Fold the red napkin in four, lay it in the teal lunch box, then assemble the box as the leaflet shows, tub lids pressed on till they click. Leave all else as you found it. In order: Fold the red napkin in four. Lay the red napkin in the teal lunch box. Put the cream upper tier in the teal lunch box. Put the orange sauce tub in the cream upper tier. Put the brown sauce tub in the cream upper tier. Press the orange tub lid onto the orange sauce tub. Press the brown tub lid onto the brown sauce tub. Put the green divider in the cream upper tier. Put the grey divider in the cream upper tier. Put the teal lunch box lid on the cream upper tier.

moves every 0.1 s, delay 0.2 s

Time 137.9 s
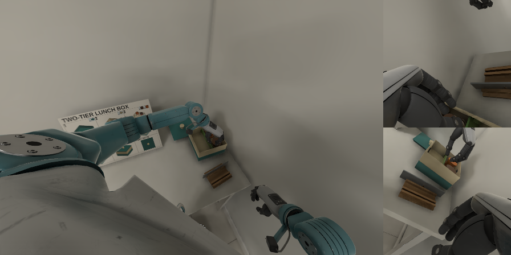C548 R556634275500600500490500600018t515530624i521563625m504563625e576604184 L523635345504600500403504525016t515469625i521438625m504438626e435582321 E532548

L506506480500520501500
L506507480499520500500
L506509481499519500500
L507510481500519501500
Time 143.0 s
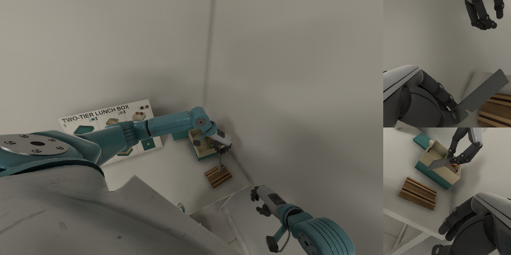C548 R556634276500600500490500600018t515530624i521563625m504563625e576604184 L529629330504600500400504509000t515461624i522446626m504446625e434585318 E532548

L498489511500480500500
L498489512500480500500
L498490512500481500500
L497491512500481500500
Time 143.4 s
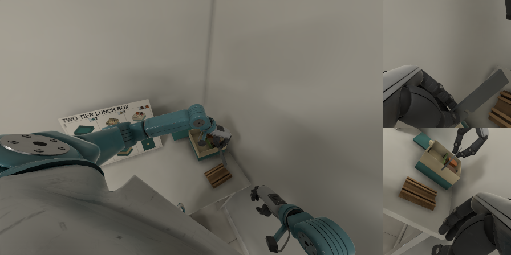C548 R556634276500600500490500600018t515530624i521563625m504563625e576604184 L528624335504600501402504480000t515461624i522446626m504446625e432586317 E532548

L497493512500480500500
L497493513500480500500
L496494513500480500500
L495495513500480500500
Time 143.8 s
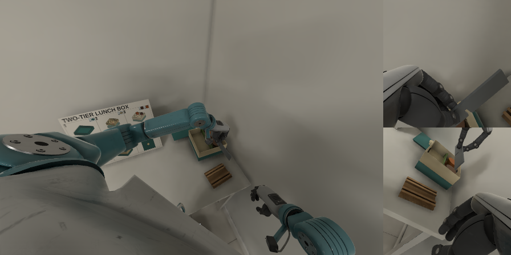C548 R556634276500600500490500600018t515530624i521563625m504563625e576604184 L526620340504600501412504453000t515461624i522446626m504446625e433587316 E532548

L495496514501481500500
L495497514501481500500
L495499513500480501500
L494500513500480501500
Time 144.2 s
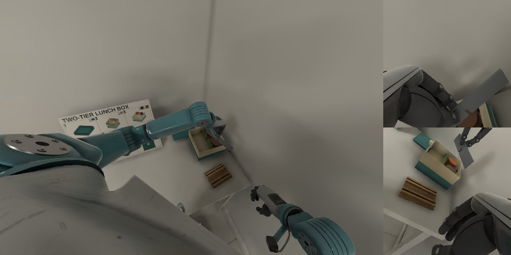C548 R556634276500600500490500600018t515530624i521563625m504563625e576604184 L524618346503600502429504430000t515461624i522446626m504446625e435589315 E532548

L493500513500481500500
L493501512500481500500
L493503511500480500500e510502499
L493503511500480500500
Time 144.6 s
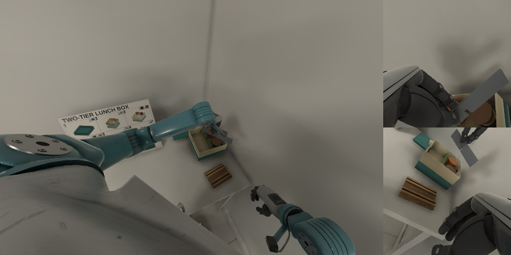C548 R556634276500600500490500600018t515530624i521563625m504563625e576604184 L522618351502600503452503412000t515461624i522446626m504446625e439591313 E532548

L492504511501481500500
L492505511501481501500
L492507510500480501500
L493508509500480500500
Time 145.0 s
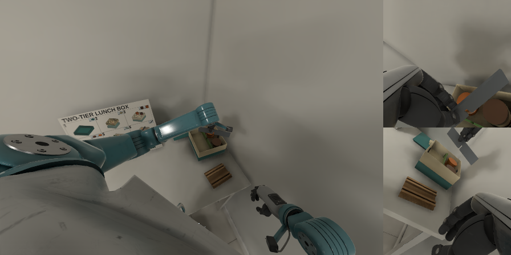C548 R556634276500600500490500600018t515530624i521563625m504563625e576604184 L518619356501600504479504402000t515461624i522446626m504446625e443592312 E532548

L493510507500480500500
L493512506500481500500
L494513504500481500500t502490497i499507497m500503499
L496514503500480500500
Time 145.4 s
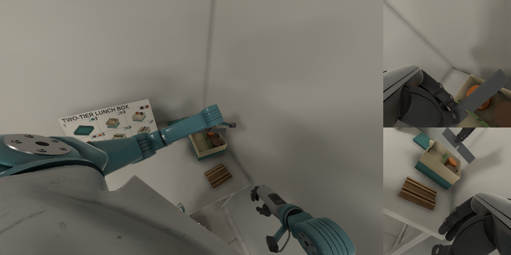C548 R556634276500600500490500600018t515530624i521563625m504563625e576604184 L515623359500600503508503400000t515461624i522446626m504446625e449594310 E532548

L497518502500483500500
L497524502501490501500
L498522501501496501500
L499512500500499500500
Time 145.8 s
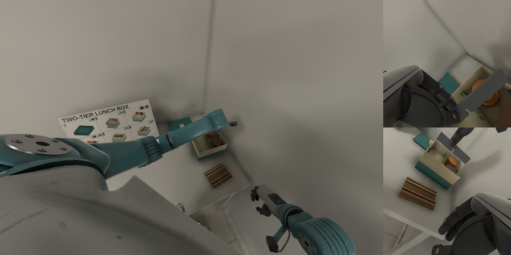C548 R556634276500600500490500600018t515530624i521563625m504563625e576604184 L513630361500600503533503406000t516461624i521446625m504446626e455595307 E532548

hold
hold
hold
L500499502501500504500
L500499503501501508500e508493507
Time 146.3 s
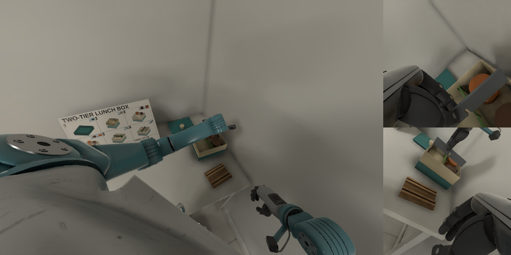C548 R556634276500600500490500600018t515530624i521563625m504563625e576604184 L513635361499600503534503406000t516461624i521446625m504446626e455596306 E532548

L500503502501501507500
L500506501
L502505500
L504503501500500499500
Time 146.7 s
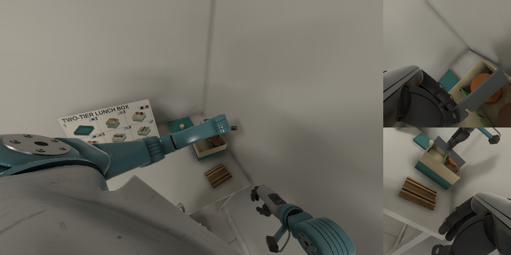C548 R556634276500600500490500600018t515530624i521563625m504563625e576604184 L512635362491600504533507406000t516461624i521446625m504446626e457595307 E532548

L503503501501500496500
L500504500502500493500
L498505499
L499507499
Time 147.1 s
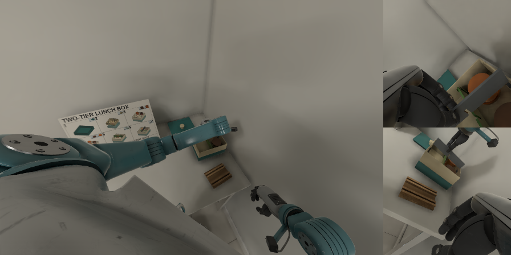C548 R556634276500600500490500600018t515530624i521563625m504563625e576604184 L513637362493600505534507406000t515461624i521446625m504446626e458595307 E532548

L499510500
L499512499
L499515500
L500517500
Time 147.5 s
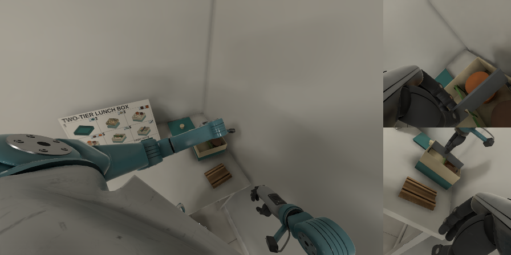C548 R556634276500600500490500600018t515530624i521563625m504563625e576604184 L513640362497600506534507406000t516461624i521446625m504446626e455597305 E532548

L500516500
L500514500
L500509500
hold
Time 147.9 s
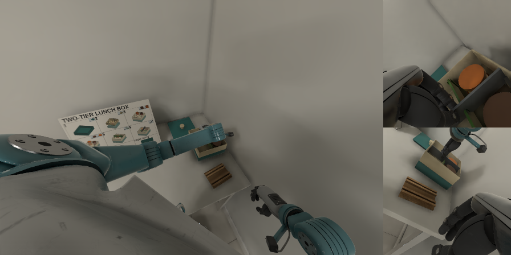C548 R556634276500600500490500600018t515530624i521563625m504563625e576604184 L513646362497600506534507406000t516461624i521446625m504446626e456598304 E532548

hold
hold
Lt501495498i500503499m500502499
Lt500499500i500501500m500501500
Lt500501500i500499500m500499500
